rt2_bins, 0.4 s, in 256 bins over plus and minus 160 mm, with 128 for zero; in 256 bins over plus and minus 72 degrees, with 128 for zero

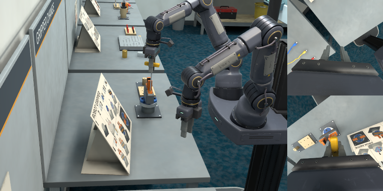R 484 -105 266, 0 0 -100, 40 92 0, 17. L 409 381 205, 0 -1 -100, -68 -74 1, 32. Base. Camera 734 1535 921, -12 -89 -43, -99 11 5

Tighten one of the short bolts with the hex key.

0 128 128 126 128 128 118 255 128 128 128 128 128 128 180 128 128 128
